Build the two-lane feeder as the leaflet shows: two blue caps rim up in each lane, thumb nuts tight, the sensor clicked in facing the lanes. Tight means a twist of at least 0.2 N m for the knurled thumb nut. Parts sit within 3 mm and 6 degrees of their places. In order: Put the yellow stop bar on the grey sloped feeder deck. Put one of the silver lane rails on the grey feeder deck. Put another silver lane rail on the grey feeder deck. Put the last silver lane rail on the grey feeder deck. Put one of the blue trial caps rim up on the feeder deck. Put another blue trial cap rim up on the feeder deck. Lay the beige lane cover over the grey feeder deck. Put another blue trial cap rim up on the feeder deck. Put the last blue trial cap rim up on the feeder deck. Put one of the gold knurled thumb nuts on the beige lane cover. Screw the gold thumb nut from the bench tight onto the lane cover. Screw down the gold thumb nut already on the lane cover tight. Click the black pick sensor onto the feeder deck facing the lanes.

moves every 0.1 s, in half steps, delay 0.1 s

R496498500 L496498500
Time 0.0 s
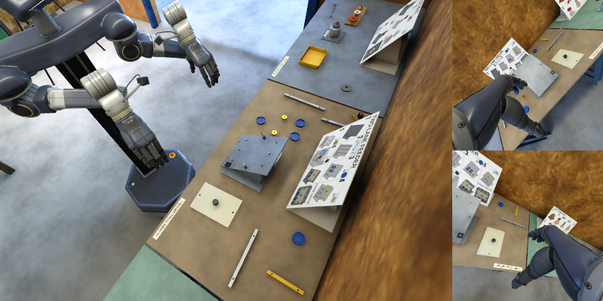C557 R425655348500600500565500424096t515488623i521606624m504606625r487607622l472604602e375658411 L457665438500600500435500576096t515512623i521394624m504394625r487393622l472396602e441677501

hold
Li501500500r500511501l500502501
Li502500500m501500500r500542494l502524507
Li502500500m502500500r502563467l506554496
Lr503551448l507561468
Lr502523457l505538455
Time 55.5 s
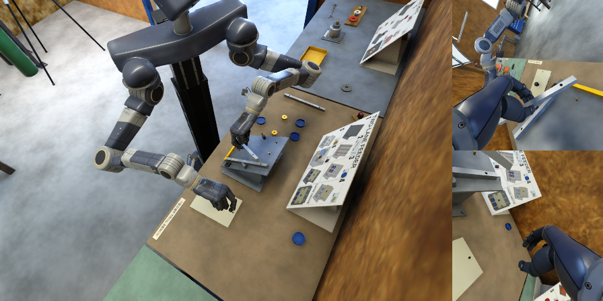C557 R476706317522587456595471491030t515524625i524570626m506569626r490541566l478539560e368689362 L494704380510592463588510547007t515465624i524443626m507443625r490457556l478458551e568687455

hold
L500500500
L502502502
hold
hold
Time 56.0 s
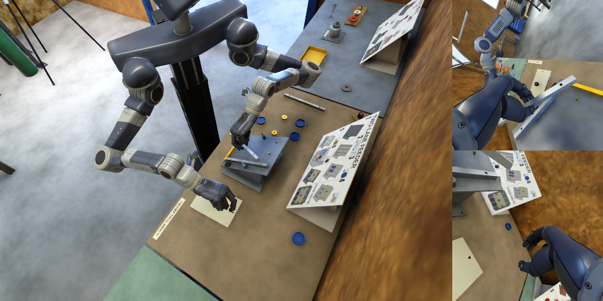C557 R476706316522587456595471491030t515524625i524570626m506569626r490541566l478539560e368689362 L494704380510592463588510547007t515465624i524443626m507443625r490457556l478458551e567687456

hold
R483494511
R461488522500502500500
R430492534500506500500
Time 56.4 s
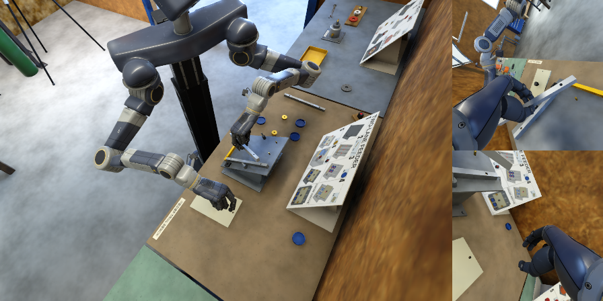C557 R473705318522587456595471491030t515524625i524570626m506569626r490541566l478539560e364690365 L495704380510592463588510547007t515465624i524443626m507443625r490457556l478458551e567687456

R404498543500508500500
R389502546500508500500e421512598
R383504548500508500500e424506614
R383504548502510500500e433504629
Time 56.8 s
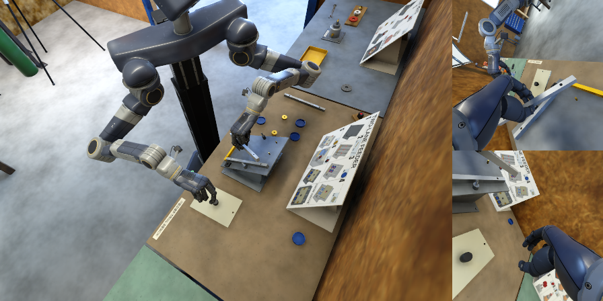C557 R452705327520586454594470486030t515524625i524570626m506569626r490541566l478539560e348693386 L494704380510592463588510547007t515465624i524443626m507443625r490457556l478458551e567687456

R392500544502510500500e449500627
R428500532
R467500516502502502500
R484500507
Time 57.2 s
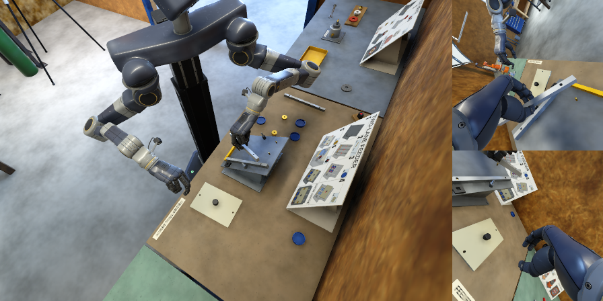C557 R433705335518586453593470480030t515524625i524570626m506569626r490541566l478539560e341693406 L494704380510592463588510547007t515465624i524443626m507443625r490457556l478458551e567687456

R486500505500502500500
R486500507
R485496509
R490490505496498502500e540562508
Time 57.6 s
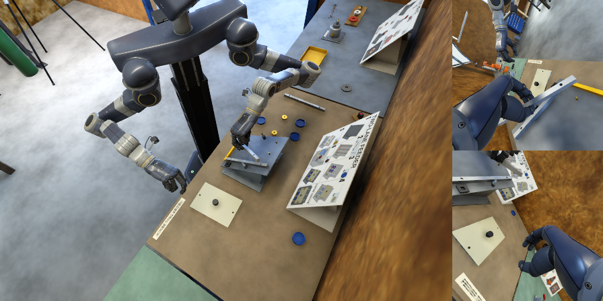C557 R430706335517586453593470479030t515524625i524570626m506569626r490541566l478539560e341694410 L494704380510592463588510547007t515465624i524443626m507443625r490457556l478458551e567687456

R490490501496500502500e598628505
R484502507502504500500e632640509
R481508513504504500500e599590513
R483506513e548536511
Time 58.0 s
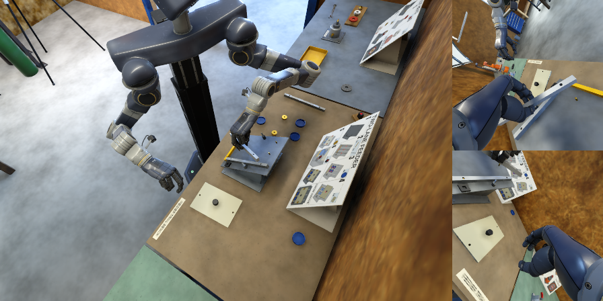C557 R427705336517586452593470479030t515524625i524570626m506569626r490541566l478539560e363718413 L494704380510592463588510547007t515465624i524443626m507443625r490457556l478458551e567687456

R483500509e518512507
R483498509e512506507
R484498507502502500500e510506507
R484500507e514508507
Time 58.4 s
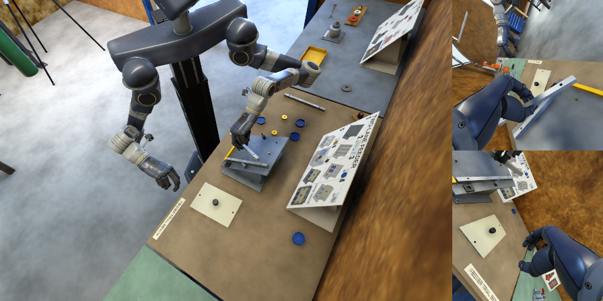C557 R424705338516586452593470478030t515524625i524570626m506569626r490541566l478539560e366721415 L494704380510592463588510547007t515465624i524443626m507443625r490457556l478458551e567687456

R467500514500504500500e548528511
R445500523500504500500e575540512
R445504521500504500500e566530507
R461506514e540516504
